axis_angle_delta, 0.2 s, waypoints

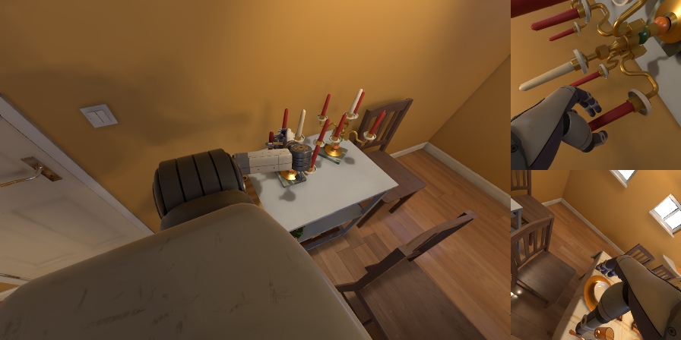R 487 -364 1316, 1 1 -100, 100 4 2, 96, tips 15 -12 123, 21 106 124, 4 106 125, -13 107 122, -28 104 102. L 388 592 1077, -45 81 -36, -89 -46 8, 34, tips 14 -22 124, 23 -71 125, 6 -71 125, -10 -41 62, -22 -40 57. Base. Head 66 50. Camera 81 70 1601, 26 59 -77, 92 -40 0

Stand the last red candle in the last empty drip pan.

right position: 0.0 0.0 0.0
left position: 0.4 -0.8 1.3; gripper: 3.3; thumb: 0.1 -0.1 0.0; index: 0.0 0.0 0.0; middle: 0.0 0.0 0.0; ring: 0.0 0.0 0.3; little: 0.0 0.0 0.1
base: 0.0 0.0 0.0
head: -0.1 0.0
